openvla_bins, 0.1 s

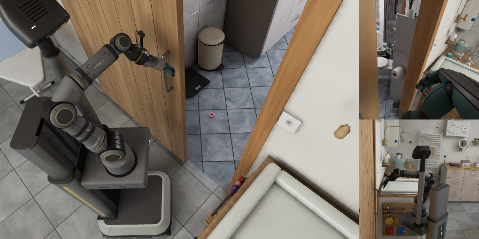R -55 -205 1003, 32 13 94, 82 46 -35, 50, tips 13 10 105, 18 71 106, 3 73 105. Camera 1894, -4 -54 -84

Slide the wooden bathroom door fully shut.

119 125 136 128 128 128 151 128 129 128 128 128 128 128 129 128
